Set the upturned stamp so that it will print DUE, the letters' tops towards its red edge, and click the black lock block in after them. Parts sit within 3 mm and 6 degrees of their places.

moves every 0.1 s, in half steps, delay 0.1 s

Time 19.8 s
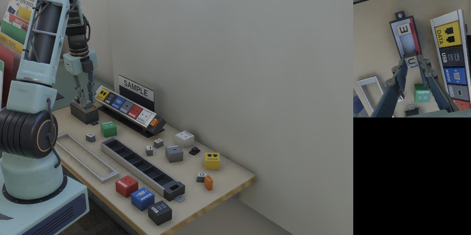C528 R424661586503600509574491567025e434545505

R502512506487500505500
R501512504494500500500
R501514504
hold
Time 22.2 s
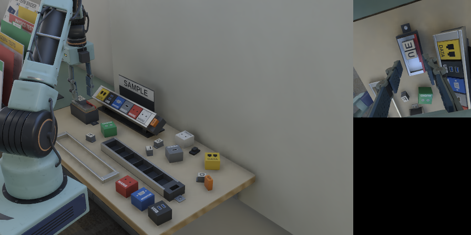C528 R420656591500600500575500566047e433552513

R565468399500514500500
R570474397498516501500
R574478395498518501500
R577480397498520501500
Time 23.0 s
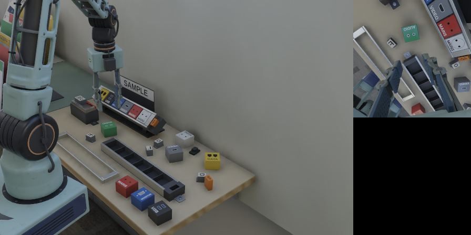C528 R452646548500600501590500543047e434531477

R594494414498524501500
R597496417497524499500
R600500420497524499500
R602502425497524499500
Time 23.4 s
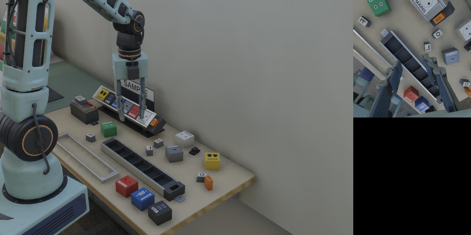C528 R473645530500600501596500527047e433528467

R606506428497522499500
R609512431499522498500
R608516434499522498500
R609524438499520498500
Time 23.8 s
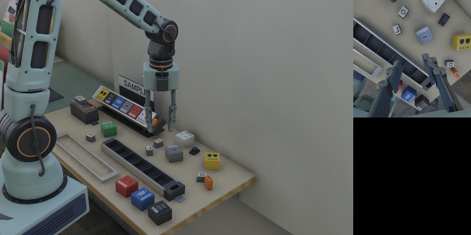C528 R496647515499600500600501510047e439529466

R609534442499518498500
R599548450499516498500
R585566458499512498500e579534511
R560568471499510498500
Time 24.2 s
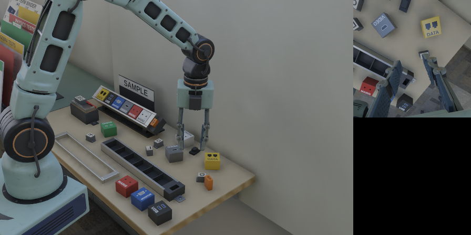C528 R519655503499600500600501497047e453534468

R531556486
R512538498
hold
R498504501499502498500
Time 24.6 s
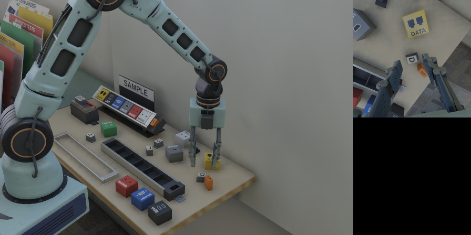C528 R525666500499600500600501493047e464540470

R498498501
hold
R500506500
R497520499
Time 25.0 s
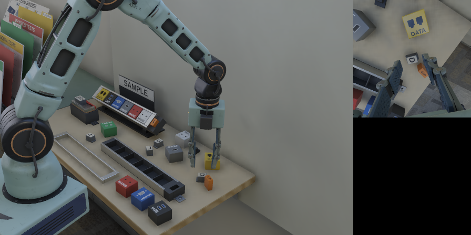C528 R525666500500600500600500492047e464540471

R497532499502500499500
R497538499
R497534497
R497520499
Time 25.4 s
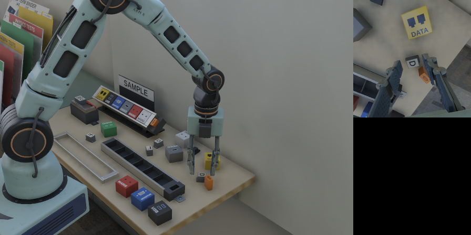C528 R524673499500600500600500492047e467541472

R500510500500500500460
R500504500500500500460
R500500500500500500460
R500498500500500500460
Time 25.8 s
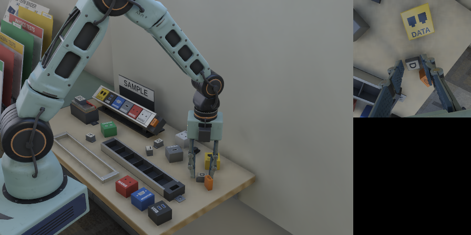C528 R524675499500600500600500492034e468543472

hold
hold
hold
hold
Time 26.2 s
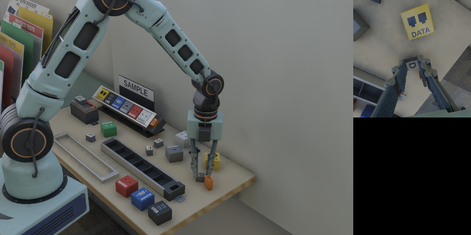C528 R524675499500600500600500492025e468543472

R500490500
R500472500
R495444504500506500500
R487416511500518500500
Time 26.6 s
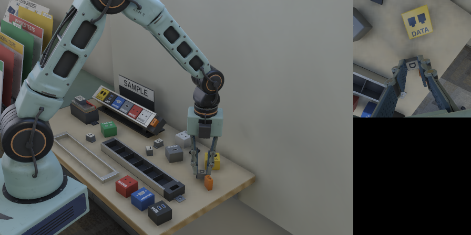C528 R524671499500600500600500492025e467541471

R471404526502530499500
R452406542503540501500
R434422557501548502500
R421436568503554501500
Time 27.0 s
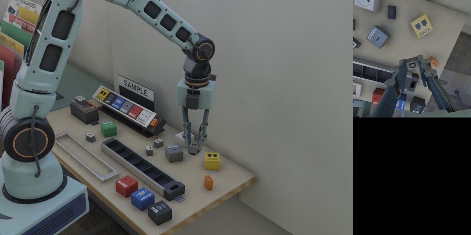C528 R516651506501600502595499468025e453534469

R413452575503556501500
R408466579505560502500
R406476584505566502500
R405484583506568504500
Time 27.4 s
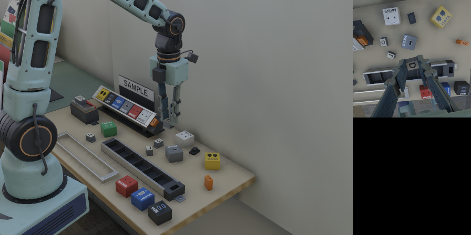C528 R497641523502600504572501430025e439529467

R407492582506568504500
R407496582506570504500
R407502582506570504500
R407506584508570504500
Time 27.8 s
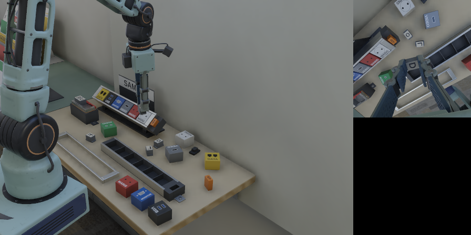C528 R476639540503600507528506404025e433529469

R406510584508568504500
R405514583507568506500
R409518581507564506500
R407522584508562505500
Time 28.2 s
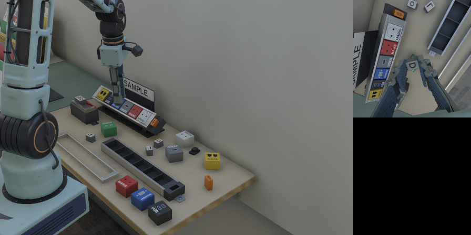C528 R455642558503600509478510403025e430530476

R407526584508558505500
R409532583507554506500
R416538578506546504500
R424544571506538504500
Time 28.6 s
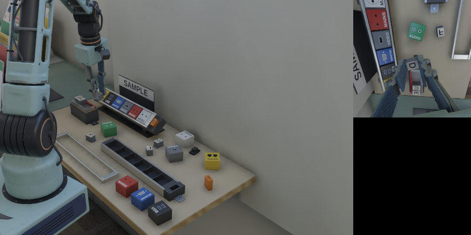C528 R435648576504599512440512421025e426535489

R442546556506528504500
R468544535503518503500
R489530517503508501500
R498512505
